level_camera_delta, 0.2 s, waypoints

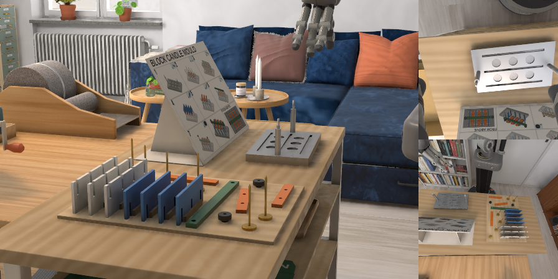R 298 205 1764, 0 100 0, -43 0 -90, 152, tips 0 -93 176, 30 124 158, 0 90 178, -30 124 158. Camera 1264, 0 26 97, 100 1 0

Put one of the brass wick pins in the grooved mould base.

R500500500t500501500i500501499m500499500r500501499
